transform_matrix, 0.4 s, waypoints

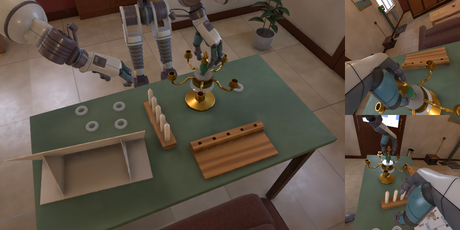R 534 -264 264, -29 17 -94, 50 87 0, 53, tips 22 21 153, 34 94 155, 9 95 155. L 527 102 252, 1 -1 -100, -85 -53 0, 37, tips 21 -29 153, 33 -87 154, 9 -87 154. Base. Camera 1267 -291 941, -58 20 -79, 32 95 0
right matrix: -0.818 0.497 -0.288 0.534 0.468 0.868 0.169 -0.264 0.334 0.004 -0.942 0.264; gripper: 0.053; thumb: 0.022 0.021 0.153; index: 0.034 0.094 0.155; middle: 0.009 0.095 0.155
left matrix: 0.527 -0.850 0.009 0.527 -0.850 -0.527 -0.015 0.102 0.017 0.000 -1.000 0.252; gripper: 0.037; thumb: 0.021 -0.029 0.153; index: 0.033 -0.087 0.154; middle: 0.009 -0.087 0.154
base: 0.000 0.000 0.000

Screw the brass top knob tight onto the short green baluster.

right matrix: -0.818 0.497 -0.288 0.534 0.468 0.868 0.170 -0.264 0.334 0.004 -0.943 0.264; gripper: 0.054; thumb: 0.022 0.020 0.153
left matrix: 0.858 -0.514 0.005 0.526 -0.514 -0.858 0.004 0.102 0.003 -0.006 -1.000 0.251; index: 0.034 -0.087 0.155
